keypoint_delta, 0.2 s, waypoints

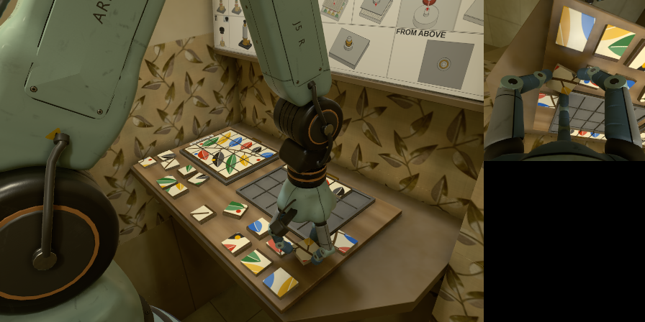R 76 443 424, 0 100 0, -42 0 91, 46, tips 0 -30 146, 28 15 146, -27 15 146. Base. Camera 1294, -5 51 86, 100 9 0

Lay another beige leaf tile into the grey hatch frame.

R506494519483500510528500492t500511497i483492494m517492494
